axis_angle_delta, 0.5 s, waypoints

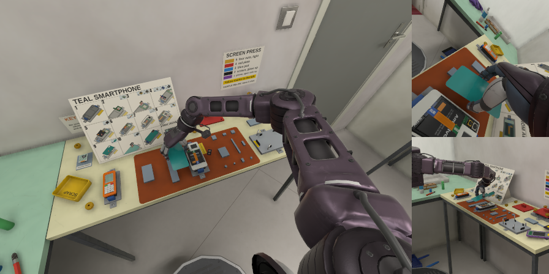R 512 -56 66, 1 0 -100, -7 100 0, 55, tips 13 5 105, 20 75 105, 5 71 105, -8 34 54, -18 33 49. Base. Head -20 49. Camera 125 -29 581, 62 -23 -75, -34 -94 0

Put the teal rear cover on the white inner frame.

position: -0.6 -6.6 -1.8; rotation: 0.02 0.18 -0.98 2.9; gripper: 5.0; thumb: 0.1 0.3 0.0; index: 0.0 -0.2 0.0; middle: 0.0 0.0 0.0; ring: 0.0 0.0 -0.1; little: 0.0 0.0 -0.1
base: 0.0 0.0 0.0
